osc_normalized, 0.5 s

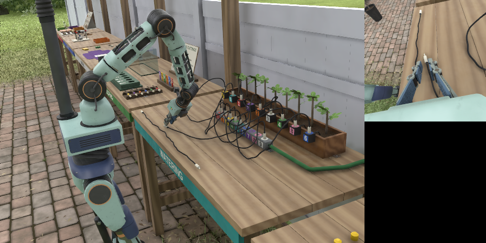R 403 227 907, -16 69 -71, 97 23 0, 21. Base. Camera -161 -1485 1595, 32 87 -36, 92 -38 -9

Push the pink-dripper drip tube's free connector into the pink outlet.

[-0.017, 0.133, -0.143, 0.000, 0.001, 0.040, 0.69, 0.000, 0.000, 0.000]
